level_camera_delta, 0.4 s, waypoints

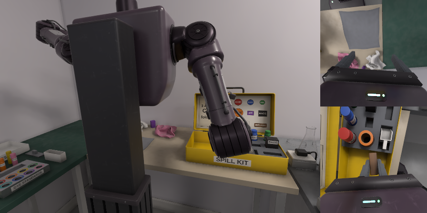R 278 303 758, 32 95 -4, -13 0 -99, 21. L -297 138 1046, 0 100 0, -86 0 51, 110. Base. Camera 450, -1 22 98, 100 5 0

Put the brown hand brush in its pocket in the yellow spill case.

R641504417496524485492 L500500500500500500500 B500500500
